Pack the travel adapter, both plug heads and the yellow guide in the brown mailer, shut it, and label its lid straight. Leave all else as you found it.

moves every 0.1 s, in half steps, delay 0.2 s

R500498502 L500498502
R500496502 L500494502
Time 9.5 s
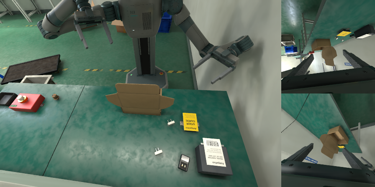C555 R437602402531564430578524557128e343600455 L576642375419537455546494411128e620675467

R500488502e500492500 L500486502e500488498
R498476502e500480500 L498476502e498476498
R498462504e500466500 L498462502e498464500
R498450504e500454500 L498452504e498454498
R500440504e502446496 L500440502e502444496
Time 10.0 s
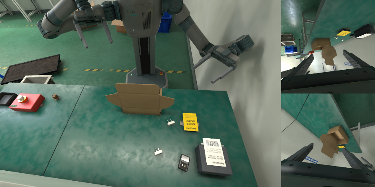C555 R437601402532564430578524557128e343598455 L576641375418537455546494411128e620673467

R500432502e504440496 L500432502e503440494
R500436502e504444496 L500436502e501442494
R500442502e502448498 L500442502e500446496
R500448502e500452498 L498448502e498450498
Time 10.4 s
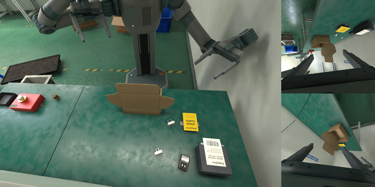C555 R437591402532564430578524557128e343589455 L576631375419537455546494411128e620664467

R498448502e500452498 L498446502e498448498
R498446502e500450500 L498446502e498448498
R498446502e500450500 L500446502e498448498
R500446502e500450498 L500446502e500448498
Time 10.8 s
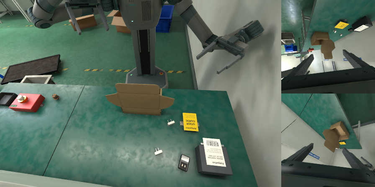C555 R437582402532564430578524557128e343580454 L576622375419537455546494411128e620655467

R500448502e500452498 L500448502e498450498
R500448502e502452498 L500446502e500448498
R500450504e500454500 L500450502e498450498
R500450504e500452500 L500448504e498450498
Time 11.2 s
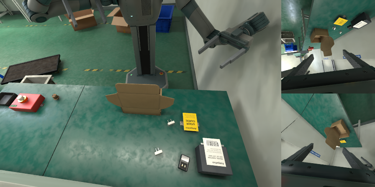C555 R437573402532564430578524557128e343571454 L576613375418537455546494411128e620646467

R500446504e500452498 L498446504e498448498
R498444502e500450498 L498444502e500446498
R498446502e500450498 L498446502e500446498
R498448502e500450500 L500448502e498448498
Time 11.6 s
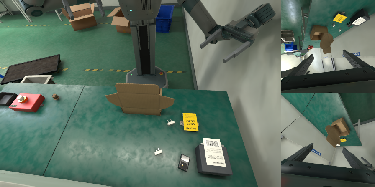C555 R437564402532564430578524557128e343563454 L576604375418537455546494411128e620637467

R500448502e500450500 L500448502e498448498
R500450502e500452500 L500450502e496450500
R500458502e498458502 L500458502e496454502
R500472504e498472502 L500470502e496468502
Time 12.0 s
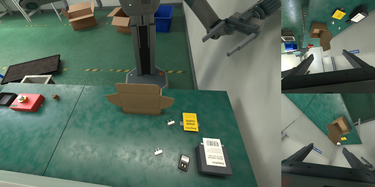C555 R437555402531564430578524557128e343554455 L576595375418537455546494411128e620628467

hold
hold
R498496502 L498496502
hold
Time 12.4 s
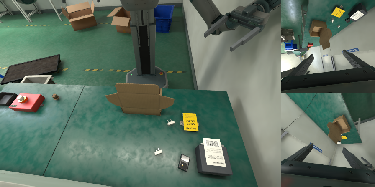C555 R437550402531564430578524557128e343548455 L576590375418537455546494411128e620622467

hold
hold
B501500500
B506499500
B515498500
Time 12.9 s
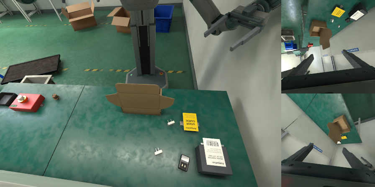C555 R437550402531564430578524557128e342548455 L576590375418537455546494411128e620622467

B525496500
B535495500
B543494500
B549493500
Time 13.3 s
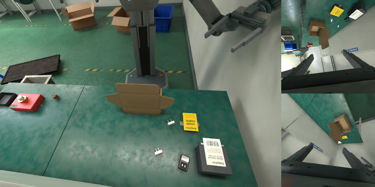C555 R437549398531564430578524557128e342548449 L575590370419536455546494411128e619622462

B553492500
B555492501
B555492501
B553492500
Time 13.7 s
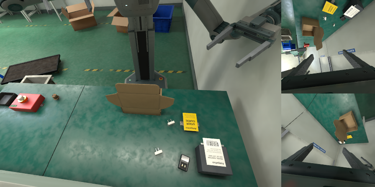C555 R433550376531564430578524557128e338548429 L571590349418537455546494411128e616622441

B549493500
B543494500
B535495500
B526496500
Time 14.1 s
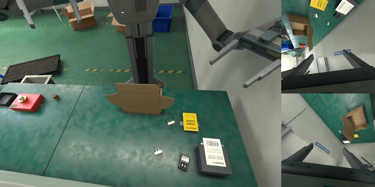C555 R429550353532564430578524558128e335547406 L568590326419537455546494411128e612622419

B517498500
hold
R502496506
hold
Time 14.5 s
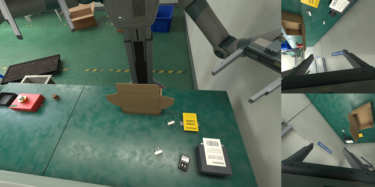C555 R427550341532565430578524558128e333547394 L566590314419537455546494411128e610622407

hold
hold
hold
hold
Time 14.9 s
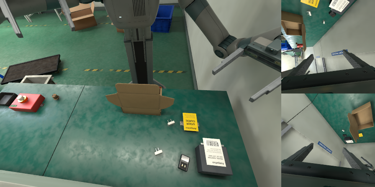C555 R428549342532564430578524557128e333547394 L566590315419537455546494411128e610622407

hold
L501496506
hold
hold
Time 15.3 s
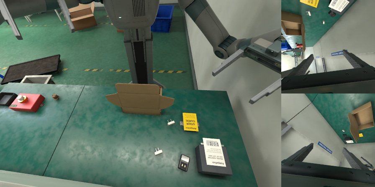C555 R428550341532564430578524558128e333547394 L566590314419537455546494411128e610622407

hold
R480516504515496483495 L481532486500508478496
R459532510531492463489 L463566469502516456493
R439540511539490442500 L450592454503522438500
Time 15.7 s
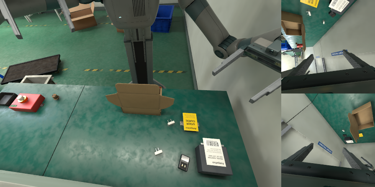C555 R428550341532564430578524558128e333547394 L566590314419537455546494411128e610622407

R433538510540490432493 L445600448502524432496
R444538505538492427500 L447602448504524429500
R462544497536494423494 L451602448504524429496
R487560489533498421500 L455602446502524428500
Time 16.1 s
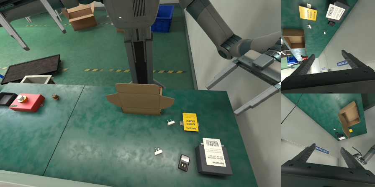C555 R420556342553566446577490563110e322556415 L559603307428560464532483407117e611615398

R505576484533502421494 L457600445502526428496
R520592478533510421500 L457598445502526428500
R526600476534520423495 L457594443502524430496
R528600474536530427500 L457592445502524430500
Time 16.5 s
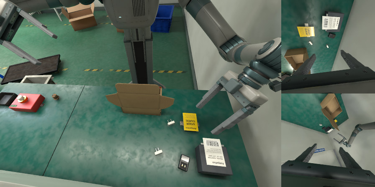C555 R416566341580544460559445559098e316559436 L551621298455586475509476403109e604608383

R524594472540540432495e506558505 L459590445502524432496
R517584468543548438500e508564505 L459588445502524432500
R509578465548552446495e513576507 L459586443502524432497
R503570464554556451500 L459582443502524432500
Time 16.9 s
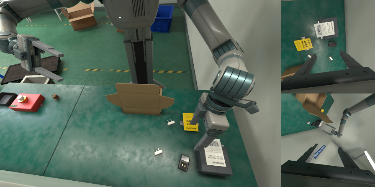C555 R421582336588515454534413537088e317566439 L543638288491598481485480403101e589603369

R499560464559556457494 L461578445500524434500
R501548466563554463500 L466564455499520446500
R505540469568550468494 L475548466498516458500
R512532479570544474500 L486528479500510474500
